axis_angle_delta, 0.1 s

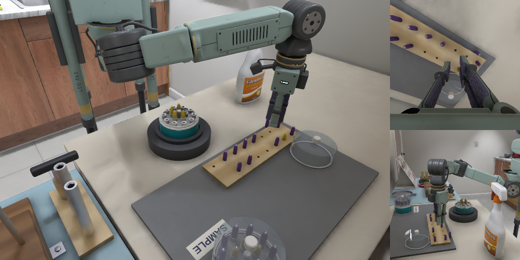R 647 329 91, 0 -1 -100, -71 71 0, 20. Base. Camera 1065 -94 456, -73 34 -60, 40 92 2

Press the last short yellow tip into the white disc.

position: 1.9 3.1 -1.6; rotation: 0.61 -0.50 0.61 0.8
base: 0.0 0.0 0.0
